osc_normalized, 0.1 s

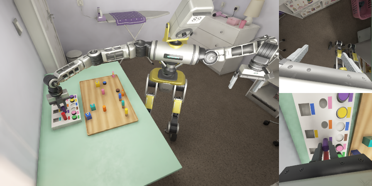R 442 -625 70, 2 0 -100, -69 72 -1, 20. L 280 376 295, 0 -1 -100, 0 -100 1, 110. Base. Camera 974 -52 781, -73 -13 -67, -19 98 3

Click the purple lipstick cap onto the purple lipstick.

[0.000, -0.002, 0.040, 0.000, 0.000, 0.000, 0.99, 0.000, 0.000, 0.000, 0.000, 0.000, 0.000, -1.00, 0.000, 0.000, 0.000]
